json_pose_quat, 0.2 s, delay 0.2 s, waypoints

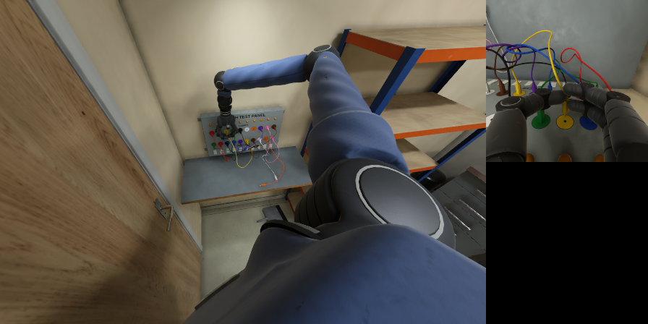R 791 -578 256, 7 -3 -100, 57 82 2, 0, tips 0 -13 159, 15 3 159, -15 12 161. Base. Head -44 46. Camera 115 -66 914, 49 -48 -73, -70 -72 0
{"arm": {"position": [0.791, -0.578, 0.256], "rotation": [0.037, 0.299, 0.953, -0.002], "gripper": 0.000, "thumb": [0.000, -0.013, 0.159], "index": [0.015, 0.003, 0.159], "middle": [-0.015, 0.012, 0.161]}, "base": [0.000, 0.000, 0.000], "head": [-0.772, 0.809]}

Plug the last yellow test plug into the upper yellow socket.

{"arm": {"position": [0.802, -0.586, 0.254], "rotation": [0.048, 0.300, 0.953, -0.007], "thumb": [0.000, -0.003, 0.153], "index": [0.015, -0.001, 0.156], "middle": [-0.015, 0.000, 0.156]}}
